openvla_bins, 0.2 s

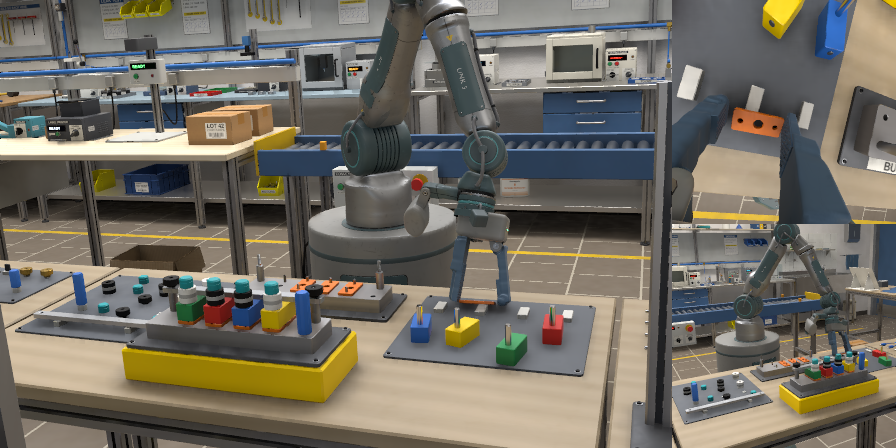R 213 123 1374, -19 98 -6, -93 -16 34, 65. Base. Camera 496, -6 -97 -25

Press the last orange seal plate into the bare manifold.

128 128 128 128 128 128 146 128 128 128
